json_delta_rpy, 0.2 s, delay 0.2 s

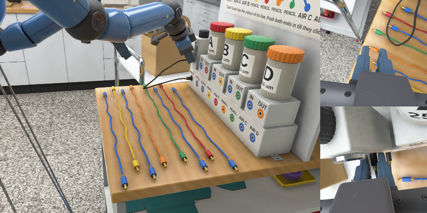R 668 214 127, 52 36 -77, 0 -91 -42, 17. L 430 247 138, 51 13 -85, 24 -97 0, 17. Base. Camera 285 -693 415, 26 85 -46, 96 -27 5

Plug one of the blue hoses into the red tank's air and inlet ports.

{"right": {"position": {"x": -9.1, "y": -0.4, "z": 4.8}, "rotation": {"roll": 0.0, "pitch": 0.1, "yaw": -0.4}, "grip": 0.28}, "base": {"forward": -0.5, "left": -0.2, "turn_left": 0.0}}
